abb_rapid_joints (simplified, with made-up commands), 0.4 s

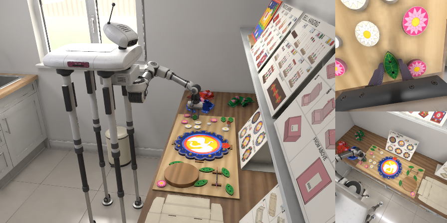R joints -92 103 109 110 -97 -68 75, 593 302 27, 0 0 -100, -100 -1 0, 39. Torso joints 649. Base. Camera 785 -1657 1005, -18 88 -43, 98 19 -2
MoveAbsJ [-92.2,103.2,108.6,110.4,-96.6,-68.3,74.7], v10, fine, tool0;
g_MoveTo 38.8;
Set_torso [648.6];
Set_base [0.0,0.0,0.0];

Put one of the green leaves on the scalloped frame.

MoveAbsJ [-92.8,107.5,104.2,115.4,-100.5,-70.1,75.9], v150, fine, tool0;
g_MoveTo 33.0;
Set_base [-0.1,0.0,0.0];
